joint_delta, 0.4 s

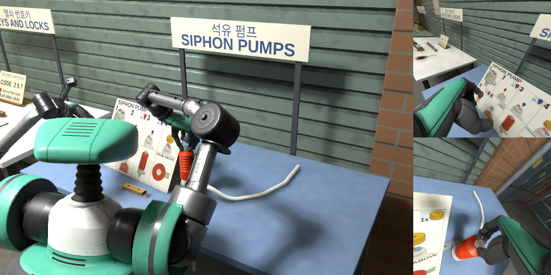R joints 151 11 -113 83 104 -108 123, 549 -67 193, 0 0 -100, 40 -92 0, 10, tips 10 34 124, 24 59 125, 5 59 125, -10 43 56, -22 42 51. L joints 81 71 -21 130 -114 94 -76, 521 255 262, 50 -50 -71, -70 -71 0, 34, tips 15 -13 125, 15 -81 126, 6 -43 74, -10 -40 66, -21 -39 59. Torso joints 119. Base. Camera -511 -525 786, 85 30 -44, 32 -95 -4

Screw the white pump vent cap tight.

R499498500497502498502490t501500500i500500500m500499499r500500500l500500500 L498501501500501498500501t500500500i500500500m500500500r500500499l501500500 B500500500
